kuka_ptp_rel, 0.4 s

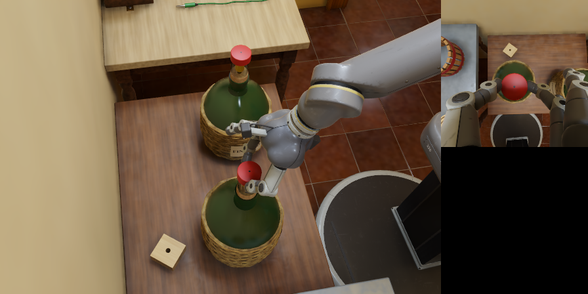R joints -25 9 -29 116 -3 35 82, 619 -21 390, 44 -4 -90, -12 -99 -2, 40, tips 0 -33 175, 30 99 175, 0 30 177, -30 95 176. Torso joints 700. Base. Camera 793 376 1210, -13 -49 -86, -97 22 2

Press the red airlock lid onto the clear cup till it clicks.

PTP_REL {A1 -0.07, A2 -0.19, A3 -0.04, A4 -0.11, A5 -0.34, A6 0.30, A7 0.15}
GRIP(41.5)
SET_thumb({thumb_x 0.0, thumb_y -28.4, thumb_z 10.0})
SET_middle({middle_x 0.0, middle_y 41.5, middle_z 16.4})
